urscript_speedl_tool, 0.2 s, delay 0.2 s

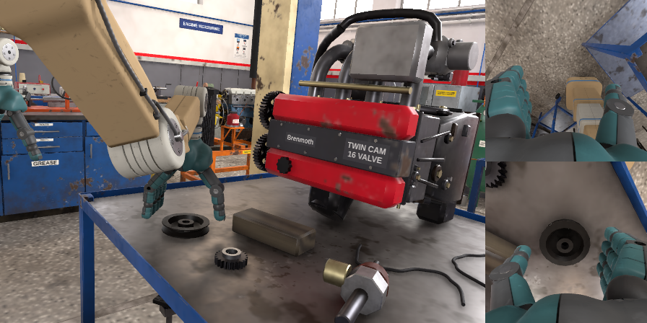R -121 322 931, -1 100 0, -99 -1 12, 146, tips 0 -88 180, 43 84 183, 14 84 183, -14 84 183, -43 84 183. L -656 236 1073, 0 100 0, 99 0 -12, 156, tips 0 97 180, 43 -93 183, 14 -93 183, -14 -93 183, -43 -93 183. Camera 379, 1 20 98, 100 -7 0

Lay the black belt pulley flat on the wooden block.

speedl(in_tool([0.002, -0.010, 0.045, 0.00, 0.00, 0.00]), a=5) # right
rq_move(33) # right
set_thumb([0.000, 0.012, 0.000]) # right
set_index([0.000, -0.012, 0.000]) # right
set_middle([0.000, -0.012, 0.000]) # right
set_ring([0.000, -0.012, 0.000]) # right
set_little([0.000, -0.012, 0.000]) # right
speedl(in_tool([0.000, 0.000, 0.000, 0.00, 0.00, 0.00]), a=5) # left
rq_move(0) # left
set_thumb([0.000, 0.000, 0.000]) # left
set_index([0.000, 0.000, 0.000]) # left
set_middle([0.000, 0.000, 0.000]) # left
set_ring([0.000, 0.000, 0.000]) # left
set_little([0.000, 0.000, 0.000]) # left
